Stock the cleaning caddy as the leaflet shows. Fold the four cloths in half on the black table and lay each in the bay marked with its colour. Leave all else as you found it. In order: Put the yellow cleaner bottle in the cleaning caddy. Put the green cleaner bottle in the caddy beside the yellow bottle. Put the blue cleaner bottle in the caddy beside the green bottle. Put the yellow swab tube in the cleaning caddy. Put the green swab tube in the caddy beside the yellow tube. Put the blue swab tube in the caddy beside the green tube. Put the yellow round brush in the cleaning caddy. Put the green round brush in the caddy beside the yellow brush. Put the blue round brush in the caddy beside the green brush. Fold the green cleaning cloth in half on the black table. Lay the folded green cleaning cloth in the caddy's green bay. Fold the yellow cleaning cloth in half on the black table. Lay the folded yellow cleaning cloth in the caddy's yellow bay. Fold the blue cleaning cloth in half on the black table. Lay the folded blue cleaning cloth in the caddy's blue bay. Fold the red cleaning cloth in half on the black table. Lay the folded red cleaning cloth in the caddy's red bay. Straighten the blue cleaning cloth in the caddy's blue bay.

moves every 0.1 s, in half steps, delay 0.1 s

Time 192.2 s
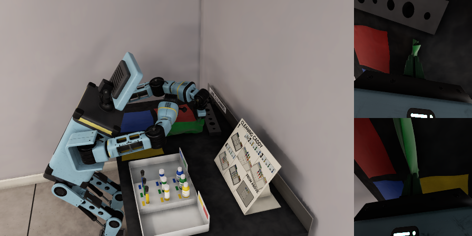C532 R482778680495595530516531406002e467737591 L528778688496595530515530406002e465728714

R506520460498500500500 L508520458
R508524460498500500500 L508524458498500500500
R508526460 L506526462
R506528464498500500500e502504466 L506528464498500498500
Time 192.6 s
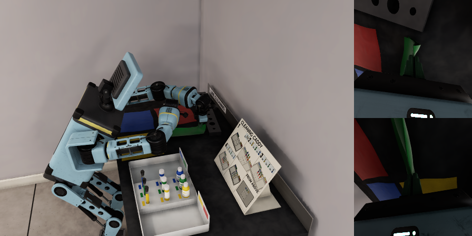C532 R484783671495596529516529406002e469739582 L529782679495596529516529406002e466731706

R504530466e502508470 L506530466
R504530468498500500500 L506530468498500500500
R506534468498500500500 L504534470
R506532474 L504532472
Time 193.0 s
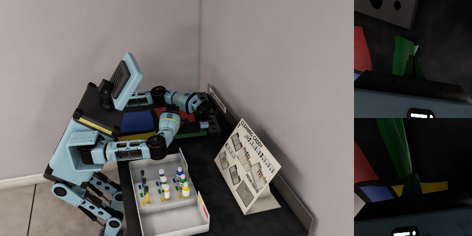C532 R485789664495596528516528405002e469742575 L530789671496596527516528405002e467736698

R504532478 L504532476
R502530480 L504532478
R504528482 L504530482
R504526484 L502526486
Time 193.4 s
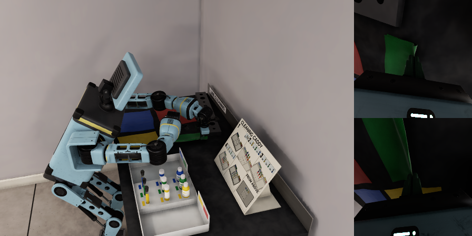C532 R485796659495596527516528405002e469746570 L531795667496596527516528405002e467740691

R502520488 L502520488
R500514494500500498500 L502514492
R500510496 L500510496
L500504498
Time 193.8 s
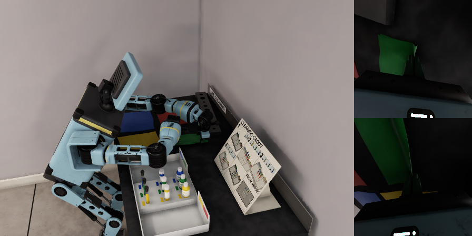C532 R486800657496596527516528405002e469748567 L532800664496596527516528405002e467744687

hold
hold
hold
R500500500500500500529 L500500500500500500529
hold
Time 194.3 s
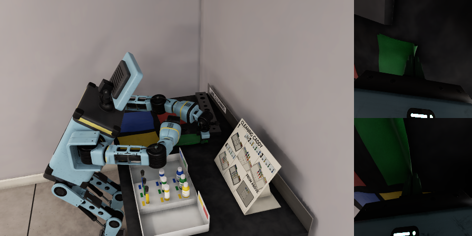C532 R486801656496596527516528405002e469748567 L532801664496596527516528405002e467744687

hold
hold
hold
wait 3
R500498500496500500500 L500498500496500500500
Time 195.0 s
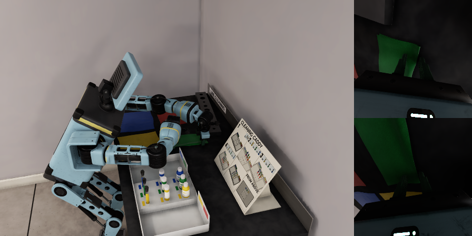C532 R486801656496596527516528405031e469748567 L532801664496596527516528405031e467744687

R502494498490500500500 L500494500492500498500
R502492500484500498500 L500490502486500498500
R500490500480500496500 L500490502480500498500
R498492502476500496500 L500492502474500496500
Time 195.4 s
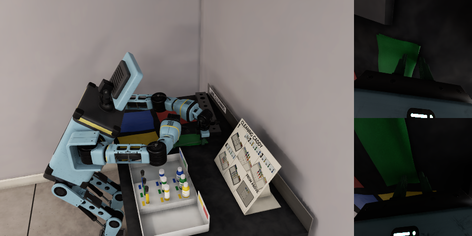C532 R486800656496598521516521404031e469746570 L532799664497598522516522404031e467742692

R498494502474500496500 L500494502474500496500
R498498504478500498500 L498496504478500496500
R500498502484500498500 L498498502484500498500
hold
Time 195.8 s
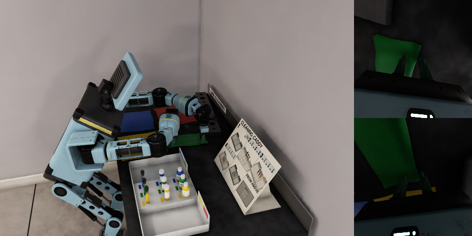C532 R486798657499600503516503401031e469741580 L531798664500600504516504401031e468741706

hold
L500500498498500500500
hold
hold
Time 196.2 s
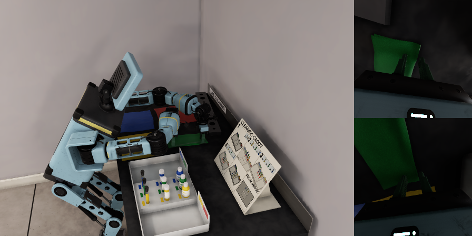C532 R486798656500600500516500401031e469740582 L531798664500600500516500401031e468741708

R500504500 L500506500502500500500
R500510500504500500500 L500510500504500500500
R500516502506500500500 L500516500506500502500
R498518502508502502500 L500520500508500502500
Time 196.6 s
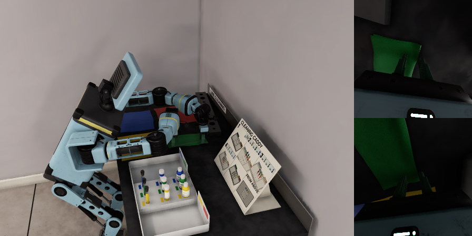C532 R486799657500600501517501401031e469741581 L531799664500600501516501401031e468742708

R498518500 L500518500506500500500
R500514500502500500500 L502514500504498500500
R500510500 L500510500
R500508500 L500506500
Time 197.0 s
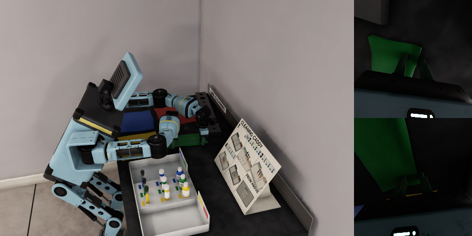C532 R486803657499600504516505401031e469744580 L531802664499600505516505401031e468744705

hold
L500506502
hold
hold
R500504502500500500494 L500506502500500500496
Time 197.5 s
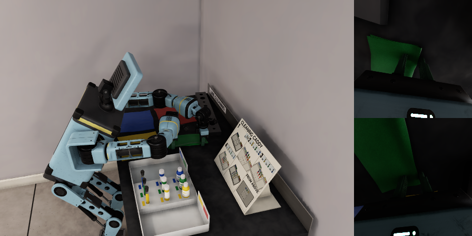C532 R486803657499600505516505401031e469744580 L531803664499600505517505402031e468744705

L500506504500500500493
R500504504500500500497 L500506506
R500504504500500500493 L500506506500502502494
R500504504 L498506508
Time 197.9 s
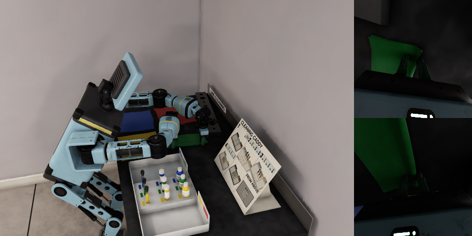C532 R486803658500600505516505401019e469744580 L531803665499600506517506402019e468744705

R500504504500500500497 L500506504500500500497
R500504506 L500506506
R500504506500500502496 L500506506500500500496
R498504506 L500506506
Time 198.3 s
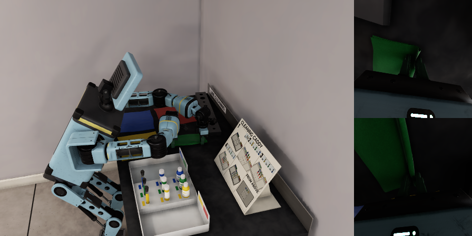C532 R486803658500600505516505401012e469744581 L531803665499600505516505401012e468744706

R498504506500500500496 L500506508500500500496
R498504508 L500506512
R498504510500500500497 L500506514500498500497
R498506510
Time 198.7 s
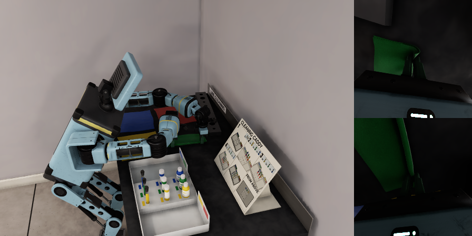C532 R486803659499600505516505401008e469744581 L531803666500600505516505401003e468744708

R500506506500500500497 L500506508502500502497
hold
L502506506500500500500
L502506506500500500504
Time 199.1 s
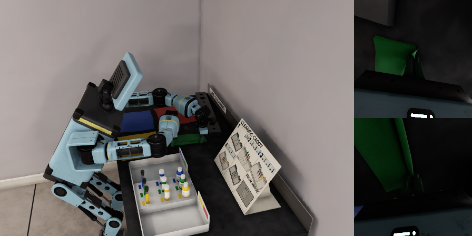C532 R485803660499600505516505401007e469744582 L531803667499600505516505402002e468744708

hold
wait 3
R500500504 L502500506
R498492506 L502494506500500500500
R498480508498500500497 L500482508498500500500
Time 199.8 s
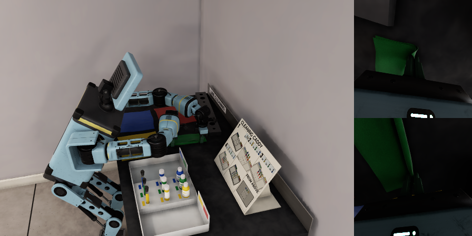C532 R486803660499600505516505401003e469744582 L531803668499600505516506402002e468744708

R498470506496498500500 L500470506496500498500
R498464506496498500500 L500462506496500498500
R498462506496500500497 L498462506496500500500
R498462506496500500500 L498462506496500500500
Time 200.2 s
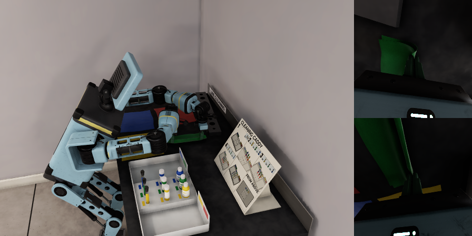C532 R485797661500600503517503401002e469741585 L531797669500600503516503401002e467741711

R498460506496500500500 L500460506
R498456508498500500504 L500458508498500500500
R498452510 L498454508498500500500
R498450510e492464514 L498450510
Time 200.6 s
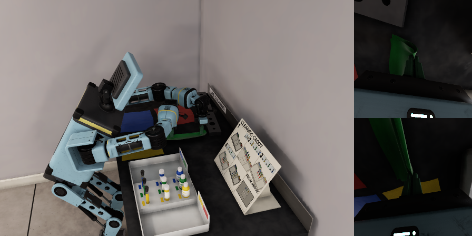C532 R485787663500600501516501401002e468736588 L530787670500600501516501401002e467737713

R496450510e492464518 L498450510
R494450508 L498448508
R492450504498498500500 L494450506
R486454490 L486454494498498498500
